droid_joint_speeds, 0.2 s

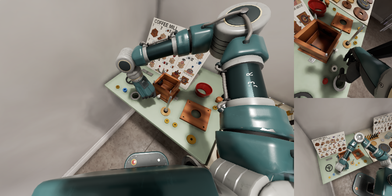R joints 106 17 -113 104 107 -92 -141, 448 -25 73, 31 6 -95, -67 -70 -26, 14, tips 16 26 105, 18 67 106, 6 44 73, -10 40 65, -22 39 59. Torso joints 568. Base. Camera 123 -7 516, 54 -4 -84, -7 -100 0

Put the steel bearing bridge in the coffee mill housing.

[0.00, 0.00, 0.00, 0.00, 0.00, 0.00, 0.00, 0.78, -0.001, -0.020, 0.007, -0.004, 0.024, 0.012, 0.000, 0.000, 0.000, 0.000, -0.001, 0.005, 0.000, 0.000, 0.000, 0.000, 0.000, 0.000, 0.00]
